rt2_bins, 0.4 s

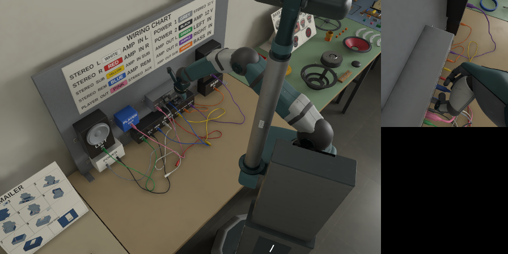R 262 646 197, -36 61 -70, 62 -40 -67, 12, tips 16 27 107, 18 64 109, 6 44 66. Base. Camera -711 147 1326, 60 23 -77, 36 -93 0

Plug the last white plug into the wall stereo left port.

0 131 124 133 128 128 127 224 129 130 128 128 125 128 128 128 131 128 128 128
